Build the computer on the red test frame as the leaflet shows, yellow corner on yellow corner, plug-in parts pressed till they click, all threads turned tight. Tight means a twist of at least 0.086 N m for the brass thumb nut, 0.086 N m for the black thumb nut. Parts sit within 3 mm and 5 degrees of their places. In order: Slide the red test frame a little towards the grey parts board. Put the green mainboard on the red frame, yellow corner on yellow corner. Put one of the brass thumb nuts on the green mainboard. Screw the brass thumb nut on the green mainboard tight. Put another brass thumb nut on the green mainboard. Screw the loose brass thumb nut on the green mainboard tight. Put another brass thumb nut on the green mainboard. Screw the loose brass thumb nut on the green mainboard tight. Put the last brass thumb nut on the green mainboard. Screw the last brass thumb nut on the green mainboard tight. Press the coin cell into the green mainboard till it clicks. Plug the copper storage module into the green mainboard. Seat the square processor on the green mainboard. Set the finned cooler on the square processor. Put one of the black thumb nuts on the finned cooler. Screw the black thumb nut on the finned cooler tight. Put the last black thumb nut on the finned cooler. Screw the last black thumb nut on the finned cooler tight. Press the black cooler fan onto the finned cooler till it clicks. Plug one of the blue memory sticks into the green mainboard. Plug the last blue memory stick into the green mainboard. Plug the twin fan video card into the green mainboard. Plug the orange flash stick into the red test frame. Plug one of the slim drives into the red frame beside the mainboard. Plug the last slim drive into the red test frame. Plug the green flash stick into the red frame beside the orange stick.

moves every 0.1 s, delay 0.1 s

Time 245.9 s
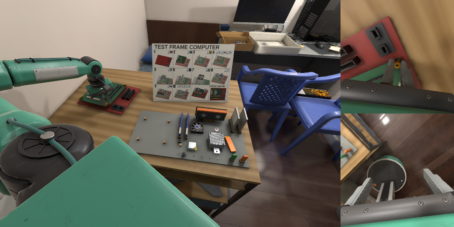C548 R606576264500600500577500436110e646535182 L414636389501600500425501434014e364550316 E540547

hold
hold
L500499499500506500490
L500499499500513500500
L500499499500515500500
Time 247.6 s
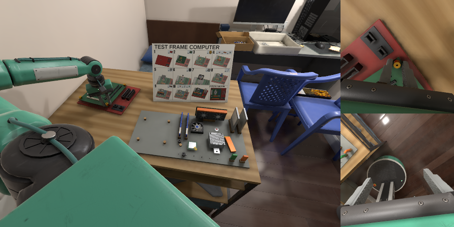C548 R606576264500600500577500436110e646535182 L414635389501600500409501458021e364550316 E540547

L501492498500500500507
L504486496500499500500
L515486490500495500500
L528489484500491500500
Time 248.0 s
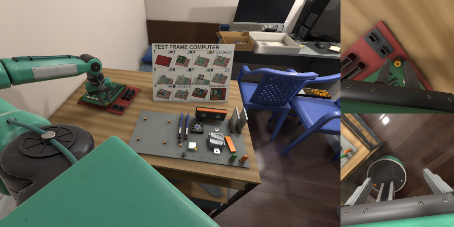C548 R606576264500600500577500436110e646535182 L415632388501600500410501457028e364550315 E540547

L542491478500487500500
L551493474500484500500e506508513
L557494472500481500500
L559495472500481500500
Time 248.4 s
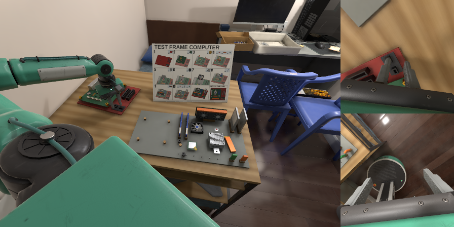C547 R606576264500600500577500436110e646535182 L433629380501600500420501440028e365551318 E540547

L560497473500480500500
L561497475500480500500
L561498477500480499500
L561498478499481499500
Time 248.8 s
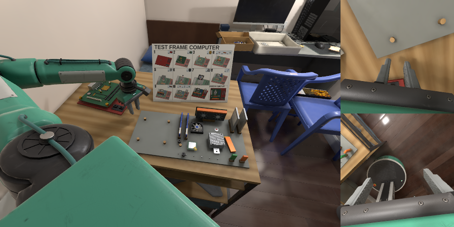C548 R606576264500600500577500436110e646535182 L459628369500600501441501420028e373555330 E540547

L561498480499481500500
L562499482500480500500
L564500483500480500500e554517542
L564500484500480500500
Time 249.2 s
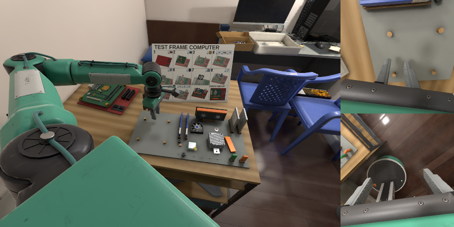C548 R606576264500600500577500436110e646535181 L484628361501600500466500406028e389563348 E540547

L564499487500480500500
L563500488500480500500
L564501490500480500500
L564502491500481499500e566510519
